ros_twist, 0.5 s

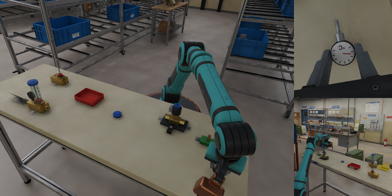R 889 179 53, -30 13 -95, 40 92 0, 38. Base. Camera 1328 -41 620, -82 -10 -57, -15 99 5

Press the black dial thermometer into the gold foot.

twist: {linear: {x: -0.136, y: -0.213, z: 0.050}, angular: {x: -0.12, y: -0.29, z: 0.03}}
gripper: {position: 0.001}
cmd_vel: {linear: {x: 0.000, y: 0.000}, angular: {z: 0.000}}
